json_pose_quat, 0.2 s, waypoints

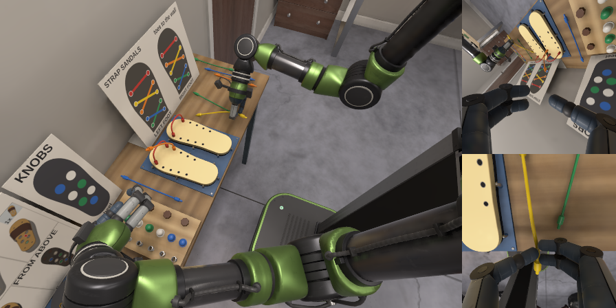R 475 -178 881, -1 5 -100, 6 -100 -5, 0, tips 0 -9 130, 12 7 131, -12 7 131. L 542 284 1110, 30 -80 -52, 66 56 -50, 26, tips 0 22 130, 12 -21 131, -12 -21 131. Base. Camera 303 363 1586, 16 -46 -87, -93 -37 3
{"right": {"position": [0.475, -0.178, 0.881], "rotation": [0.027, -0.999, -0.028, 0.003], "gripper": 0.000, "thumb": [0.000, -0.009, 0.130], "index": [0.012, 0.007, 0.131], "middle": [-0.012, 0.007, 0.131]}, "left": {"position": [0.542, 0.284, 1.110], "rotation": [0.298, 0.257, 0.832, -0.390], "gripper": 0.026, "thumb": [0.000, 0.022, 0.130], "index": [0.012, -0.021, 0.131], "middle": [-0.012, -0.021, 0.131]}, "base": [0.000, 0.000, 0.000]}

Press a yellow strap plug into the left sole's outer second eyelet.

{"right": {"position": [0.505, -0.144, 0.931], "rotation": [0.065, -0.992, -0.037, -0.097], "gripper": 0.001, "thumb": [0.000, -0.005, 0.128], "index": [0.012, 0.004, 0.129], "middle": [-0.012, 0.004, 0.129]}, "left": {"position": [0.542, 0.283, 1.110], "rotation": [0.296, 0.259, 0.833, -0.389], "gripper": 0.027, "thumb": [0.000, 0.023, 0.129]}}
